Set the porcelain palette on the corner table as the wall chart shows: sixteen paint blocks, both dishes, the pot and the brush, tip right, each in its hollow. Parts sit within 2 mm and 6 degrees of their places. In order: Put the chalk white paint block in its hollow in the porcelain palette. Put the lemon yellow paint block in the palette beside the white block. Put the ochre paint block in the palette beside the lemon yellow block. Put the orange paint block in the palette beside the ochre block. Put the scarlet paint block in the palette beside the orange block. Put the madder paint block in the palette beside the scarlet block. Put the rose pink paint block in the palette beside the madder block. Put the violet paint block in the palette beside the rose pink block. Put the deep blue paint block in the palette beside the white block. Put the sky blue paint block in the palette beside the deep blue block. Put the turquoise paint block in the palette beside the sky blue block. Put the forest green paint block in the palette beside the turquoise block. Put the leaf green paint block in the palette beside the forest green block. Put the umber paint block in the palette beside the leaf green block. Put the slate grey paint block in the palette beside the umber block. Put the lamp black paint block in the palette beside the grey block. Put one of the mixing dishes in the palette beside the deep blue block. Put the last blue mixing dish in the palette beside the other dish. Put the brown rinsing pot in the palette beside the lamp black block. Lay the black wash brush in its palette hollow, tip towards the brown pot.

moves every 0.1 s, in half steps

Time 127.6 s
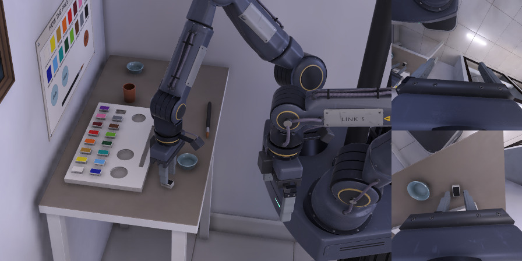C539 R492796568500600500457500410032e519677610 L550738492500600500519500402110e626666478

R500500502
hold
R500502502
R500514502
R502526501
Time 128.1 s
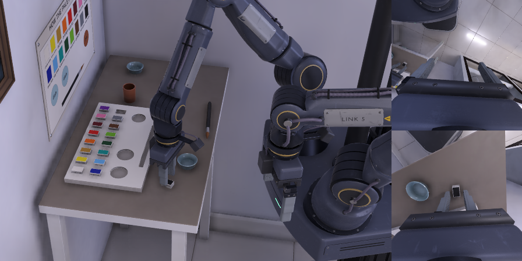C539 R492798568500600500457500410032e519678610 L550738492500600500519500402110e626666478

R502526500
R502516500500500500468
hold
R500502502
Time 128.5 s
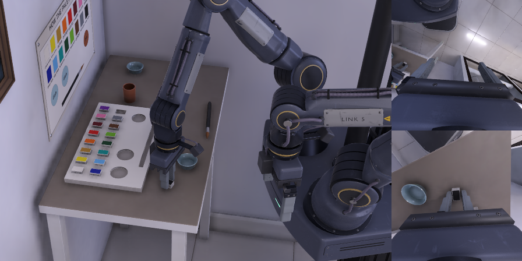C539 R492801568500600500457500410018e517680608 L550738492500600500519500402110e626666477

hold
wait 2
R502496501
R502486501
R499472504
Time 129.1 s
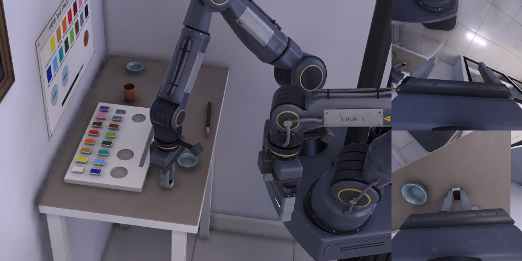C539 R492800568500600500457500410018e517679608 L550738492500600500519500402110e626666477

R489460523500498500500
R479456548500494500500
R465462575500492500500
R456472595500490500500
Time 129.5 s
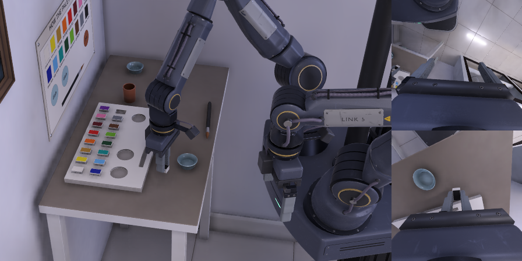C539 R487792577500600500461500408018e521675618 L550738492500600500519500402110e626666477

R450486605500490500500
R448494608500490500500
R446498608500490500500e503516561
R450498607502490501500e501520555
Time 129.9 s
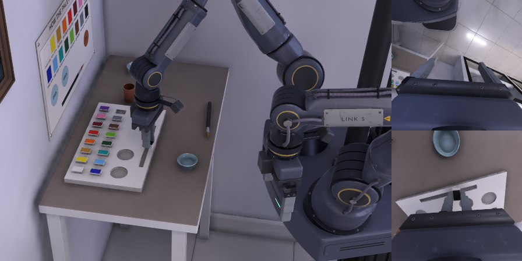C539 R476790599500600499467499405018e523677631 L550738492500600500519500402110e626666478

R450500605505490503500
R448498608509488504500
R450500605511488503500
R450500607512490505500
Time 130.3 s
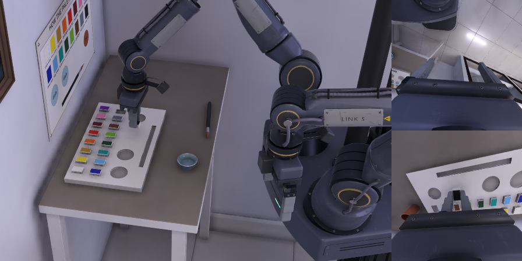C539 R465790621499600504475504403018e523681639 L550738492500600500519500402110e626666477

R450504605512490505500
R453506600512490505500
R462514579511490503500
R473516556511492503500
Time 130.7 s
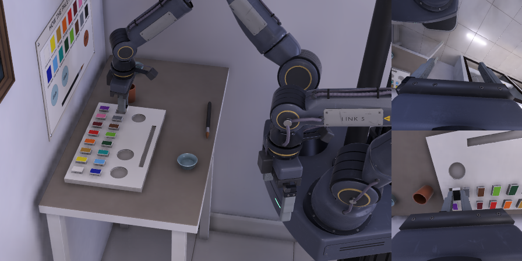C539 R456792641495599511482510402018e520686643 L550738492500600500519500402110e626666477

R486516528509496504500
R496510509
R504506499502500501500
hold
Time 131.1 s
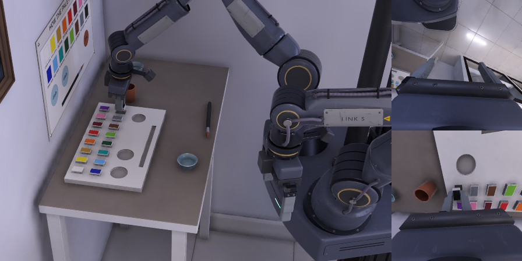C539 R454795645493599516484514402018e518688643 L550738492500600500519500402110e626666477

hold
hold
R500506500500500500504
R500512498
R503512497
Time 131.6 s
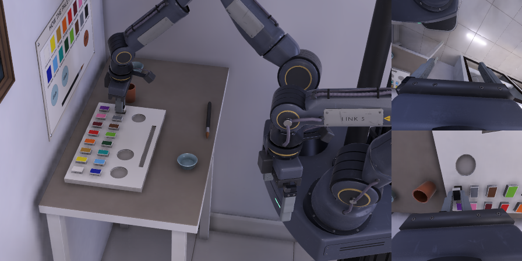C539 R454797645494599516484515402018e518689643 L550738492500600500519500402110e626666477

R506506492498500500500
R507502494489500497500
R503502497480500493500
R500506502477500489500
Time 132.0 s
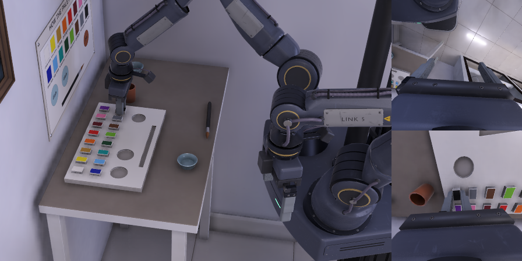C539 R454798644496600509484508402018e518690645 L550738492500600500519500402110e626666477

R500508502479500491514
R500504502
hold
hold
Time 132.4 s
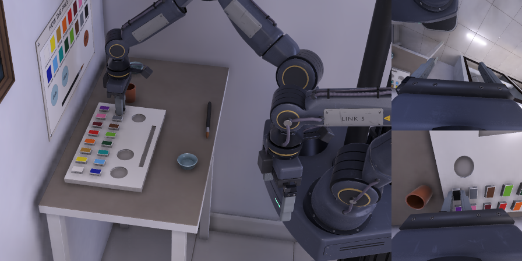C539 R454799644500600500484500401022e517694649 L550738492500600500519500402110e626666477

hold
hold
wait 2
R502486500
R505474497e512488505
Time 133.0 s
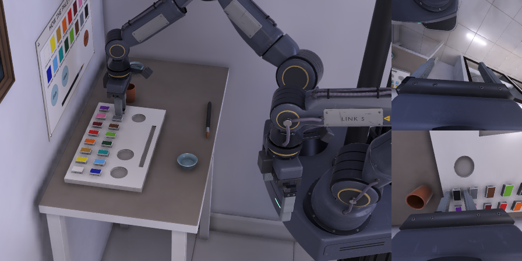C539 R454798644500600500484500401032e518694649 L550738492500600500519500402110e626666477

R521464478
R541462457500500500537
R560468434
R575478420
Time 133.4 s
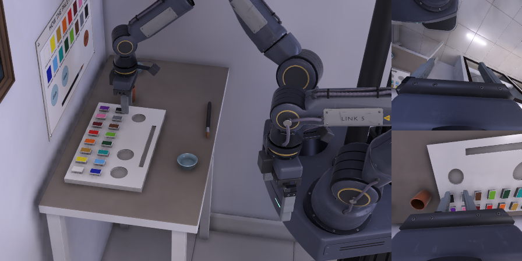C539 R461791636500600500484500401032e523686647 L550738492500600500519500402110e626666477

R582490414
R583496411
R584498413
R584498413
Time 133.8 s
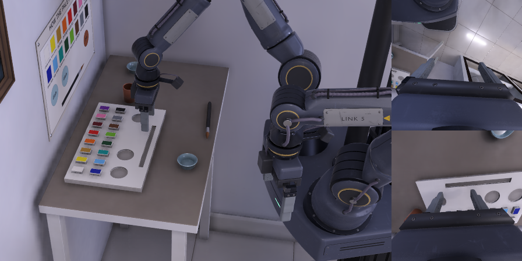C539 R478790618500600500484500401069e529676641 L550738492500600500519500402110e626666478

R583498411
R583498411e513478470
R583502411
R580508416
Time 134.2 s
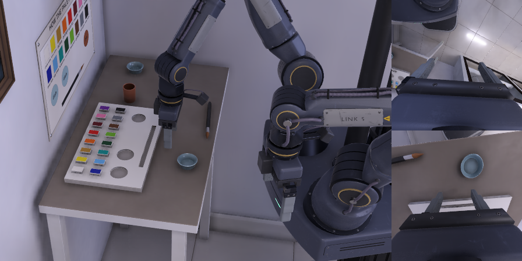C539 R495790600500600500484500401069e532671634 L550738492500600500519500402110e626666478

R565514430
R543516456
R523516478
R510512491
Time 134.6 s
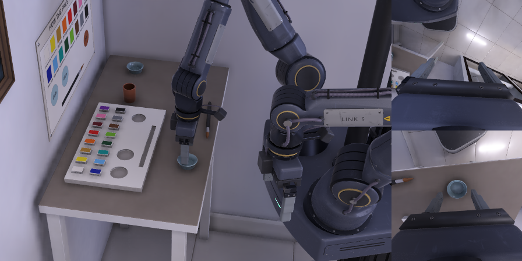C539 R505794590500600500484500401069e530671626 L550738492500600500519500402110e626666478

R504508499
hold
hold
R500498502
R500500502
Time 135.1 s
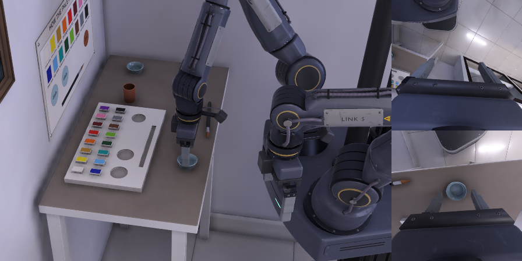C539 R505795589500600500484500401069e529671626 L550738492500600500519500402110e626666478

R500514502
R502530500
R502530500
R502518500500500500481
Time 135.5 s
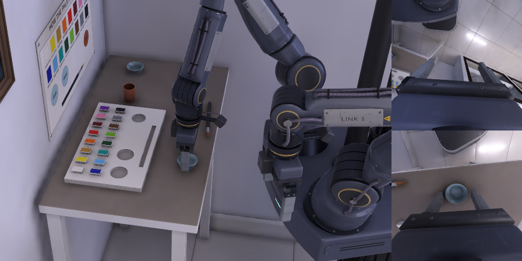C539 R505799589500600500484500401069e525673624 L550738492500600500519500402110e626666478

hold
hold
hold
hold
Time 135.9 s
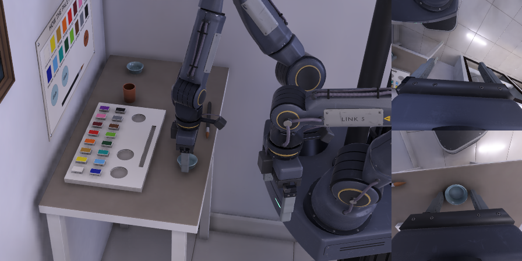C539 R505800589500600500484500401059e525674623 L550738492500600500519500402110e626666478

hold
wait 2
R500498502500500500495
R500488502
R498474499
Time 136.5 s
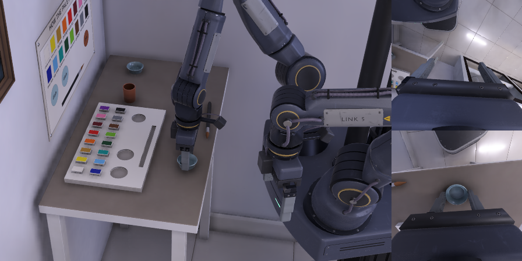C539 R505799589500600500484500401054e525674624 L550738492500600500519500402110e626666478

R478462493
R450458488
R421466478502500501500
R401476473505500503500
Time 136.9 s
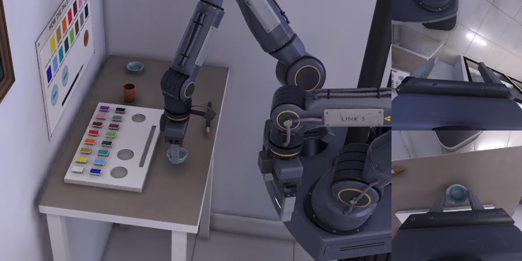C539 R495792587500600501484501401054e526673625 L550738492500600500519500402110e626666478

R391488469505500503500e453536477
R387494468505500505500e446544472
R389500470507500504500e446550466
R394504471507500504500
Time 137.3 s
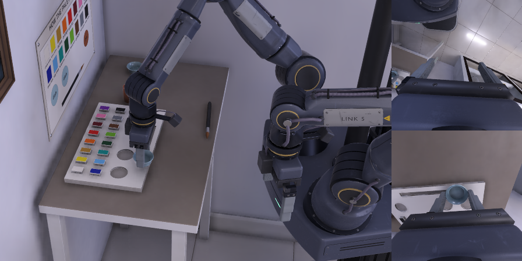C539 R472790580498600505484505401054e516682620 L550738492500600500519500402110e626666478

R416510477507500504500
R440512484505500505500
R469512493505498505500
R491510498
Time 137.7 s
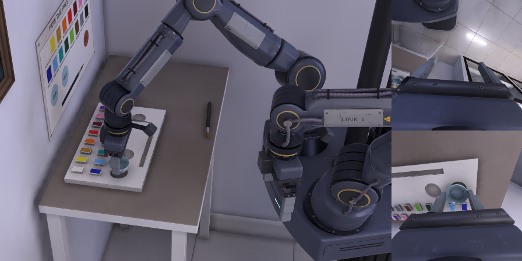C539 R458793577496600509484509402054e509689613 L550738492500600500519500402110e626666477

R502506500
hold
hold
hold
R500506502
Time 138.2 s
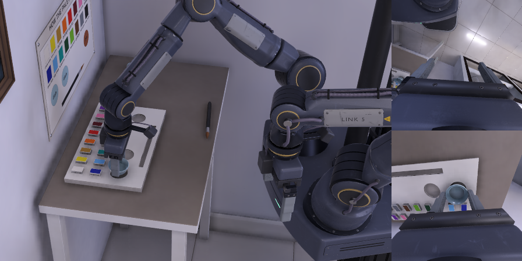C539 R458794576496599510484509402054e509689612 L550738492500600500519500402110e626666477

R500512500
R500512498
R503506495498500500500
R503502497493500498500
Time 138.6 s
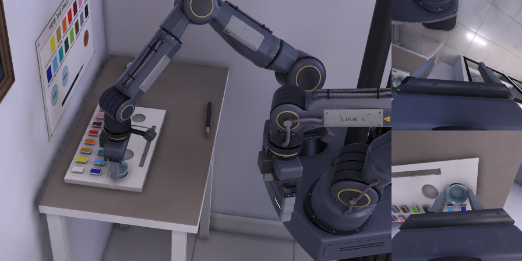C539 R458796576496599509484509402054e508691612 L550738492500600500519500402110e626666477

R502502501488500495500
R501504504486500495500
R501506504487500497513
hold
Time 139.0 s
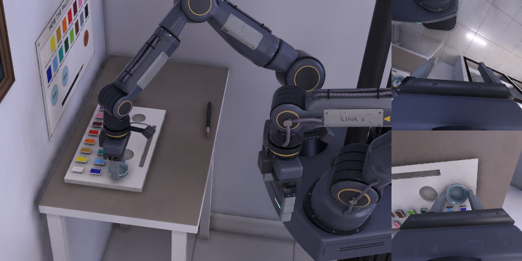C539 R458797576499600501485501401054e507692616 L550738492500600500519500402110e626666477

R500500502
hold
hold
hold
hold
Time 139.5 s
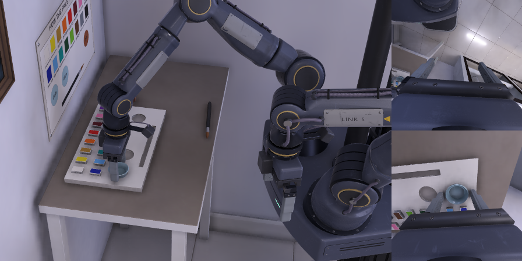C539 R458798576499600500485500401067e507693617 L550738492500600500519500402110e626666477

hold
R502486501
R503472503
R503456520
R503452545500500498500
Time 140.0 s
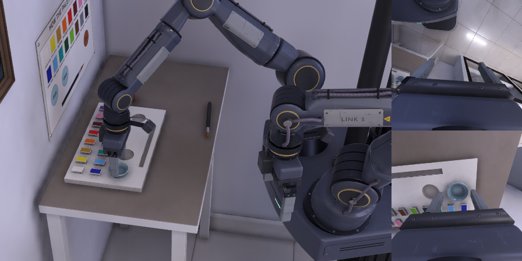C539 R458793578499600500485500401067e509690619 L550738492500600500519500402110e626666477

R502460582
R503474613
R504488627e531486575
R503494631
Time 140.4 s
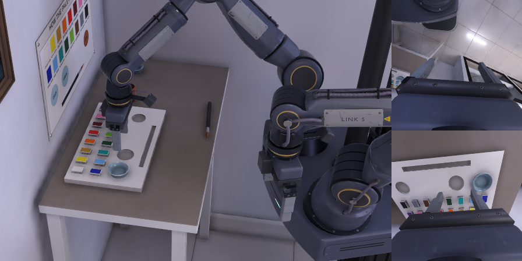C539 R459787598500600500484500401067e516685631 L550738492500600500519500402110e626666477

R505500629
R504500633
R505500629
R503498629
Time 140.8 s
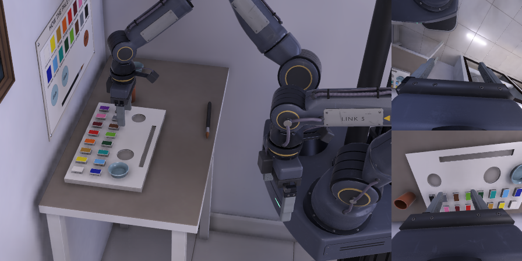C539 R459787625500600499485499401067e522684643 L550738492500600500519500402110e626666478

R503498631
R504498633
R505500631e520520549
R505500631e518526549
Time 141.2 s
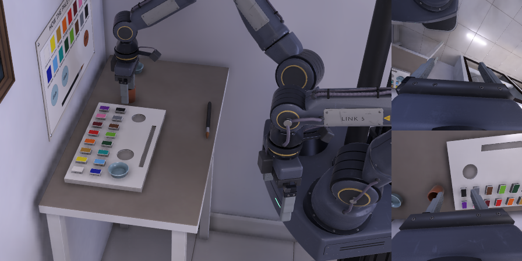C539 R460787652500600499485499401067e526687653 L550738492500600500519500402110e626666477

R505500631500500502500
R503498629501500504500
R504500627501502506500
R505502631
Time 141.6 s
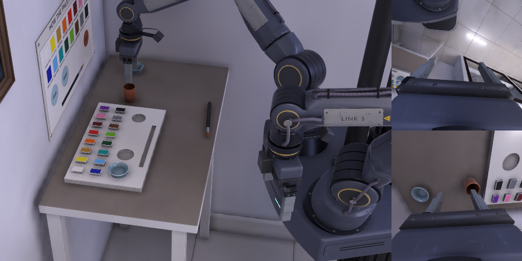C539 R460787679498600500484499401067e529693662 L550738492500600500519500402110e626666477

R504508627501500506500
R504518623
R504528590501500506500
R504530557503500505500
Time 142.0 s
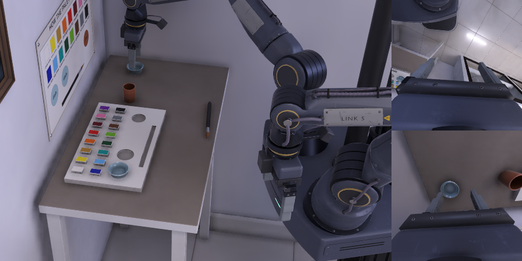C539 R461791703495600500484499401067e529704670 L550738492500600500519500402110e626666478

R502522526503500505500
R502514510
hold
R501500498
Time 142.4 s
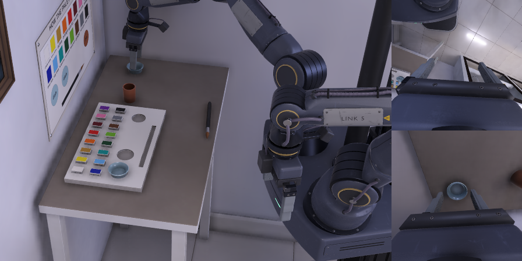C539 R461795706493600501484500401067e529706671 L550738492500600500519500402110e626666478

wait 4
R501496498
hold
hold
hold
R501514498
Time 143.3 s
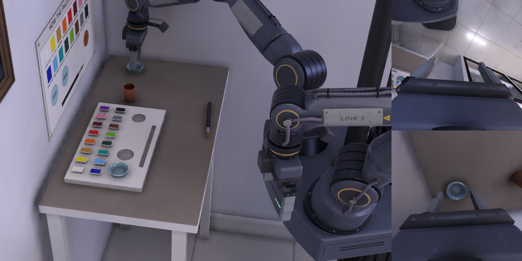C539 R461795706493600501484500401067e529706671 L550738492500600500519500402110e626666478

R501528496
R503528495
R501516498500500500483
R502504500
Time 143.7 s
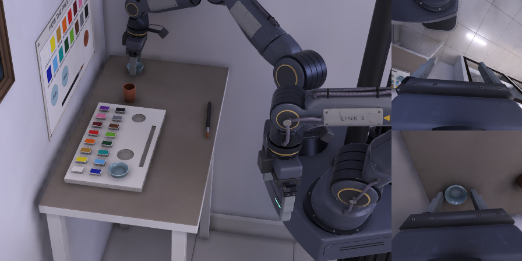C539 R461800706493600501484500401064e528709671 L550738492500600500519500402110e626666478

R502500500
hold
R502496500
R502486500
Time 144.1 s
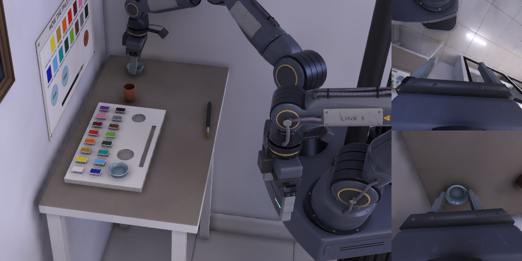C539 R461800706493600501484500401054e528709671 L550738492500600500519500402110e626666478

R503472495500500500495
R503452479
R504440456e513450486
R502442423500500498500e517440477
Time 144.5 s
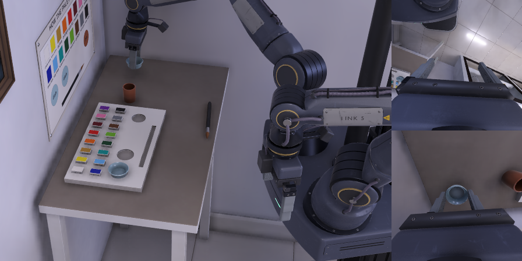C539 R461791700493600501484500401054e530702670 L550738492500600500519500402110e626666478

R503450396
R503464378499500496500
R504476373
R502488374
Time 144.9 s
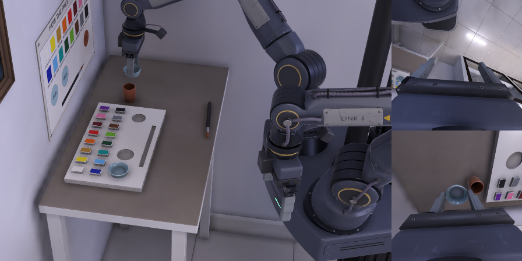C539 R461785675495600501484500401054e532690662 L550738492500600500519500402110e626666478

R502494376500500498500
R502498376
R502498376499498496500
R503498378e484488467
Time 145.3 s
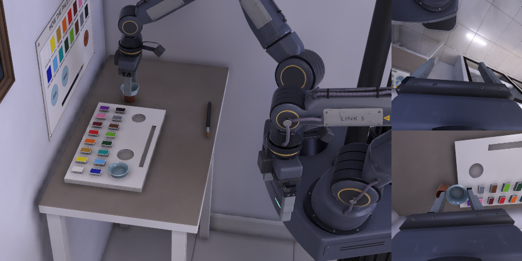C539 R461784650497600501485500401054e529684653 L550738492500600500519500402110e626666478

R502496376
R504498375500500502500
R503498370503500503500
R503500371505500505500
